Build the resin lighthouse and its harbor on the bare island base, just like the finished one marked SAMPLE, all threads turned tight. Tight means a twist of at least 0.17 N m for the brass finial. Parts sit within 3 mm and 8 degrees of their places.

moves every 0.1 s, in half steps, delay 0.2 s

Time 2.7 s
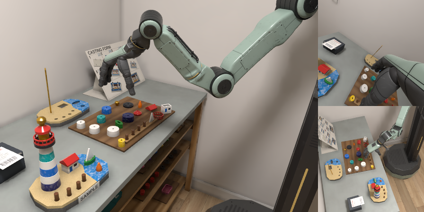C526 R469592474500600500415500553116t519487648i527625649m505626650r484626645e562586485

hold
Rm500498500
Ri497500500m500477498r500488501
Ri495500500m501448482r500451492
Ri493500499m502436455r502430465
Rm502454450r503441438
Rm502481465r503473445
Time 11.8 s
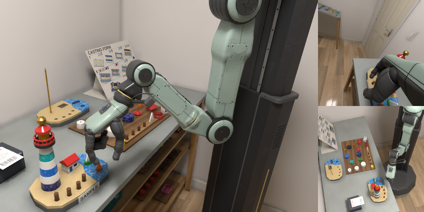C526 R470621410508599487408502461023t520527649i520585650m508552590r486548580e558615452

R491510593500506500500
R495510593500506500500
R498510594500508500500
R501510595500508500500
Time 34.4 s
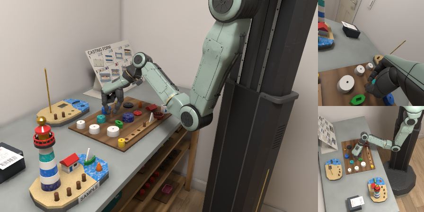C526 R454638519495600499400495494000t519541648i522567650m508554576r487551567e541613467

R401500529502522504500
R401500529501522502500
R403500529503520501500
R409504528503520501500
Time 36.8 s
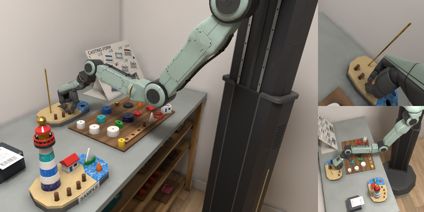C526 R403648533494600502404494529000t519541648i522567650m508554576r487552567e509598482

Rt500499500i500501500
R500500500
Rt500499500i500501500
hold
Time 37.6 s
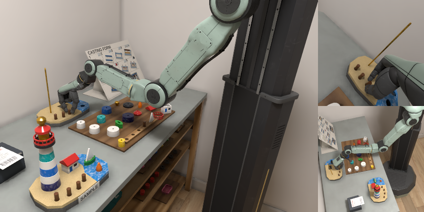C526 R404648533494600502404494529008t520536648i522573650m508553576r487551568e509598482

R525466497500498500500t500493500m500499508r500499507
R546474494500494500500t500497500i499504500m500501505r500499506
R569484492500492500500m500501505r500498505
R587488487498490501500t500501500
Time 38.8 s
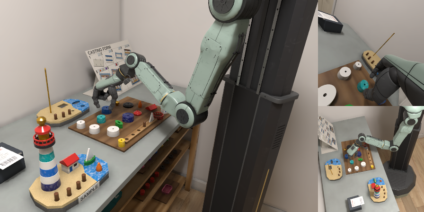C526 R450638527493600502401492512023t519527648i520586650m508552589r487548580e539612470

R602500487497488499500
R602500487498490496500
R598502487498490496500
R591504487499490498500
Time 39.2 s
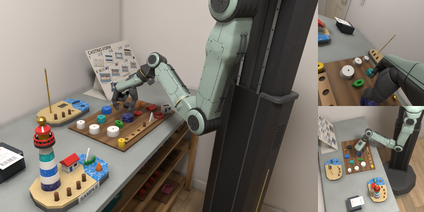C526 R475637523493600501400493502023t519527648i520586650m508552589r487548580e551615460

R575508491499490498500
R558512492498492496500
R535518494
R515520499
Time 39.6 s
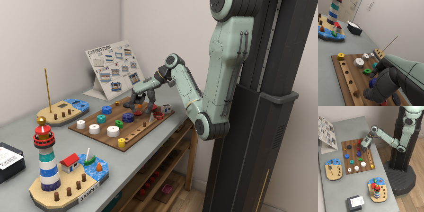C526 R491638521492600500400492496023t519527648i520586650m508552589r487548580e555615454

R504512500
hold
hold
R500516496t500501500i500499500
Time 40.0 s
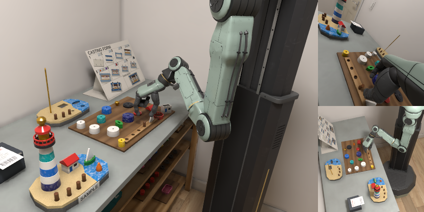C526 R494641521494600500400494495023t519527648i520586650m508552589r487548580e556615452

R501530493t500504500i500496500
R501536493t500504500
R500534496t500504500i501496500
R499528498t500503500i501496500
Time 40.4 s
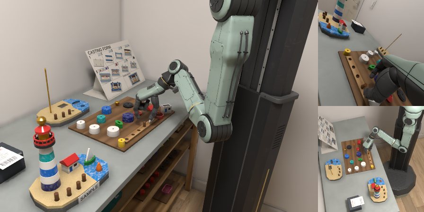C526 R494646520494600500400494495019t520530648i520583650m508552589r487548580e557615449

R500520500t500503500i501496500
R500512500t500503500i500496500
Rt500504500i500496500
Ri500496500
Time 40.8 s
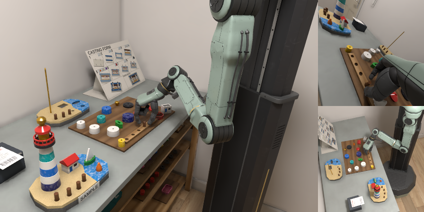C526 R494651519494600499400494495014t520533648i521579650m508552589r487548580e558615448

Rt499503500i500496500
Rt499504500i500496500
Rt500504500i501496500
Rt500504500i500496500
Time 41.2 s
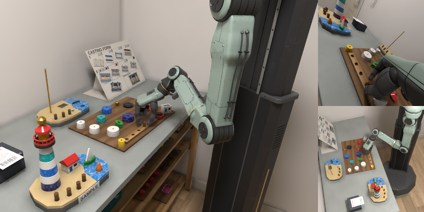C526 R494651519494600500400494495006t519538649i521574650m508552589r487548580e558615448

Rt500504500i500496500
Rt500504500i500496500
Rt500502499i500497499
Rt501508497i501492497m500500497r500501497
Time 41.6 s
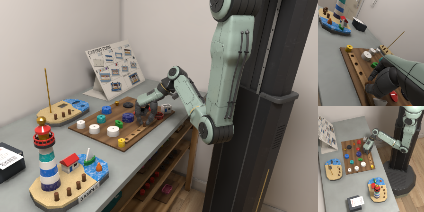C526 R494651519494600500400494495001t519541649i521571651m508552589r487548580e558615448

Rt501513495i502487495m500500496r500500496
R500498500t501514495i502487495
R500492500t501514496i502487496m500500496r500500497
R500480500t502514496i502487495m500500496r500500497
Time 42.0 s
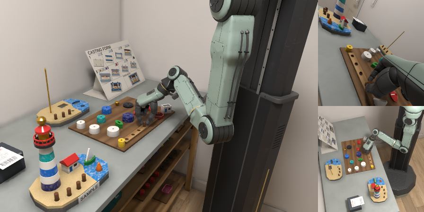C526 R494651519494600500400494495000t519542648i522569650m508552586r487549576e558615448

R497470499m500500496r500500497
R482466504500502500500m500500496r500501497
R460466510500504500500m500500496r500501497
R434472516500508500500
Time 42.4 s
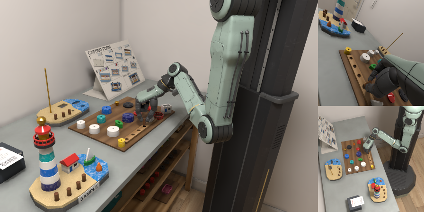C526 R494646519494600500400494495000t519543648i522569649m508552582r487548573e557615449

R413480522500512500500m500501497r500501497
R401484525500514500500
R397484527501514502500
R397486527501514502500m500501499r500502499
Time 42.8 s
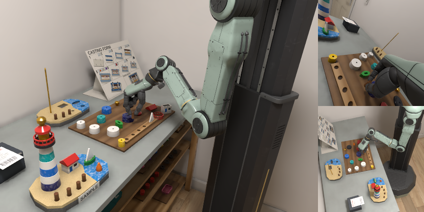C526 R475640524495600500400495504000t519543648i522569649m508553577r487550569e551615460

R397488527501516502500
R397492527502516504500
R397494527502514504500
R397496527501514502500
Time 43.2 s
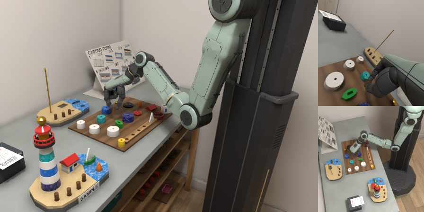C526 R455638529495600501401495514000t519543648i522569649m508554576r487552568e543613468

R396498527501516502500
R396500527501516502500
R397502527501514502500
R404504526504514503500
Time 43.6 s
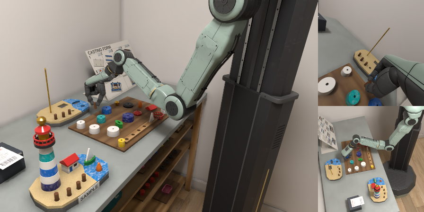C526 R432637535495600501403495525000t519543648i522569649m508554576r487552568e529608477

R412508524504514503500
R427514519501512502500
R445518515501508502500
R469522508
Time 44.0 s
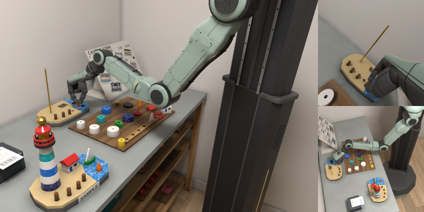C526 R411639541495600502406495535000t519543648i522569649m508554576r487552568e514600483

R490522502
R501514502
hold
hold
